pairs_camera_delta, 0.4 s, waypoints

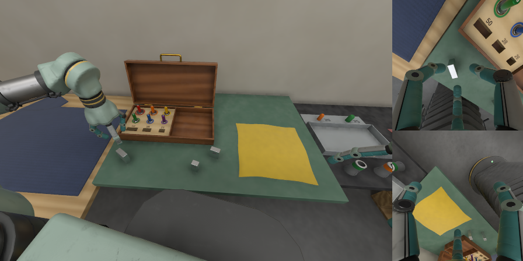R 401 116 338, 0 67 75, -96 19 -18, 142, tips 0 -82 147, 71 41 147, -71 41 147. L -293 16 550, 0 66 75, 40 -69 61, 53, tips 0 35 147, 30 -17 147, -30 -18 147. Base. Head 15 48. Camera 1387, 0 -67 -75

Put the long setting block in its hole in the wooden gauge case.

R: position x=+0 y=+0 z=+0 | L: position x=-2 y=+54 z=+0 rotation rx=-0.4 ry=+9.4 rz=+10.4 grip=+1 thumb thumb_x=+0 thumb_y=+0 thumb_z=+0 index index_x=+0 index_y=+0 index_z=+0 middle middle_x=+0 middle_y=+0 middle_z=+0 | base forward=+0 left=+0 turn_left=+0.0 | head pan=-0.2 tilt=+0.0
